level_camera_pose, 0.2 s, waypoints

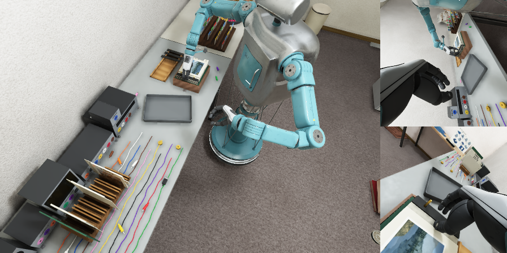R 37 1009 1062, 2 100 1, -38 1 -92, 27, tips 14 25 124, 24 67 125, 7 67 126. L 146 809 580, -68 72 12, 5 21 -98, 15, tips 15 -32 124, 23 -62 125, 7 -62 125. Base. Camera 1110, 4 83 55, 100 -5 0
R509752516502600501462501408027t500500500i500500500m500500500 L537702395432572512505521402015t500500500i500500500m500500500 B500500500

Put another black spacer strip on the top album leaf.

R509746516502600501462501408030t500498500m500501500 L537702395432572513505522403014
